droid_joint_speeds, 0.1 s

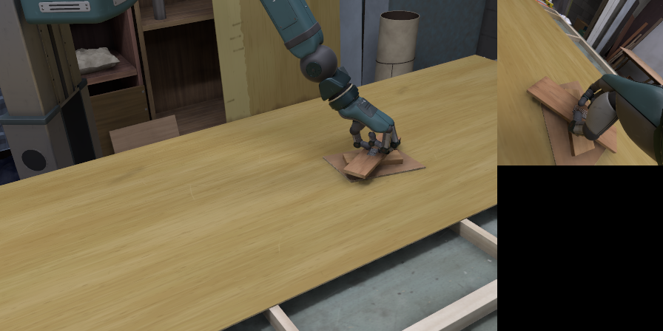R joints 17 79 69 -8 14, 723 -181 57, 10 12 -99, 88 -48 3, 7, tips 17 29 106, 18 59 108, 6 44 66. Torso joints 829. Camera 564 -1150 602, -11 85 -51, 99 10 -4

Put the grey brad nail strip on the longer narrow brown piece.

[0.00, 0.02, -0.02, 0.01, 0.00, 0.95, 0.000, 0.000, 0.000, 0.000, 0.000, 0.000, 0.000, 0.000, 0.000, 0.000]
